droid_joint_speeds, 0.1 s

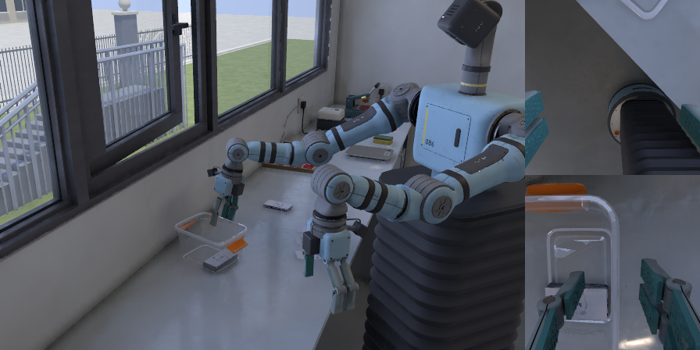R joints 53 20 42 8 -85 -134, 551 -409 110, 19 -12 -97, -87 -49 -10, 54. L joints 67 0 46 0 -113 0, 552 212 223, 0 0 -100, 0 -100 0, 120. Torso joints 408. Camera 1015 937 792, -38 -85 -35, -91 40 2

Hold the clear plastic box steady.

[0.12, -0.04, -0.45, -0.04, 0.34, -0.04, 0.55, 0.00, 0.00, 0.01, 0.00, -0.01, 0.00, 0.00, 0.000]
